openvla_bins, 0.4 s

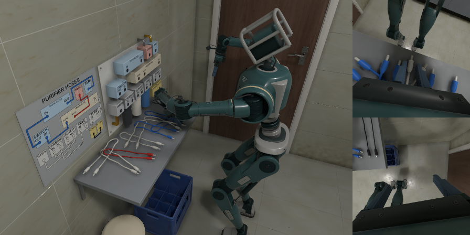R 259 -313 1758, -18 79 59, 24 -54 80, 110. L 23 28 1567, 53 77 34, -27 54 -80, 24. Base. Camera 1763, 1 -83 -56

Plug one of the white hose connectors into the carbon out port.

128 128 128 128 128 128 255 127 134 132 128 128 128 55 128 128 128
